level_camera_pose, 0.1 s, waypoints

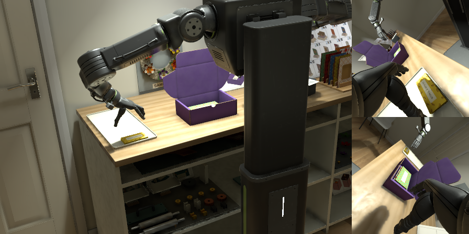R 294 595 1813, -4 98 17, -98 0 -20, 81, tips 13 -8 104, 18 86 105, 4 87 105, -11 87 102, -23 86 87. L -228 668 1525, -3 99 14, -90 4 -44, 81, tips 12 20 99, 18 -97 100, 4 -99 100, -10 -99 97, -24 -97 79. Base. Camera 1597, -3 40 92, 100 7 0
R573649703496598517402500480081t500500500i500500500m500500500r500500500l500500500 L443667631497599514410504456081t500500500i500500500m500500500r500500500l500500500 B500500500

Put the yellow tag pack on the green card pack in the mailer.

R573649703497599517402500480081t500501500i500501499 L443668631497599514411504455081t500501499i500496497m500498499r500498499l500499499
